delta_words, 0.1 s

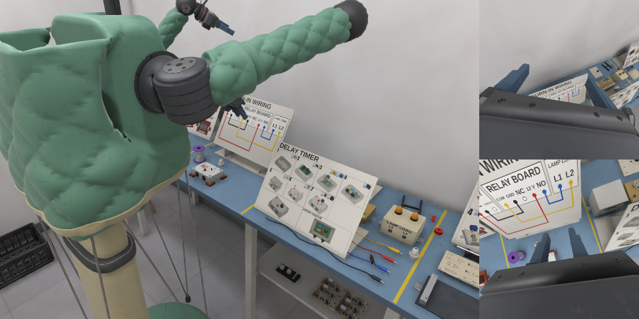R 2 500 1285, 44 81 38, 65 1 -76, 37. L -52 184 1527, 83 50 25, 23 9 -97, 110. Base. Camera 840, 0 49 87, 100 1 0

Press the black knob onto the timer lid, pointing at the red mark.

R right 52 up 6 near 10 cw 4 L right 0 tipaway 0 B500500500
